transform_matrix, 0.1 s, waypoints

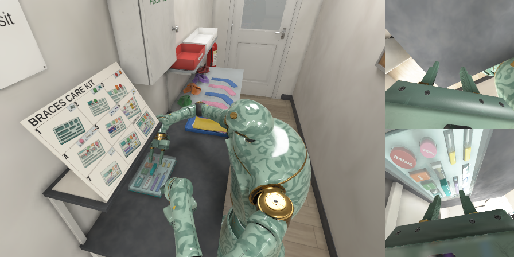R 538 -200 86, 19 60 -77, -95 31 1, 45. L 409 170 124, -2 -2 -100, -88 -47 2, 50. Base. Camera 400 583 887, -6 -80 -60, -100 7 0
right matrix: -0.247 -0.950 0.190 0.538 -0.734 0.311 0.604 -0.200 -0.633 0.009 -0.774 0.086; gripper: 0.045
left matrix: 0.470 -0.883 -0.017 0.409 -0.883 -0.470 -0.017 0.170 0.007 0.023 -1.000 0.124; gripper: 0.050
base: 0.000 0.000 0.000

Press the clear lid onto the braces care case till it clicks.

right matrix: -0.237 -0.952 0.192 0.523 -0.726 0.305 0.617 -0.210 -0.646 0.007 -0.763 0.088
left matrix: 0.470 -0.883 -0.016 0.408 -0.883 -0.470 -0.017 0.170 0.007 0.022 -1.000 0.123
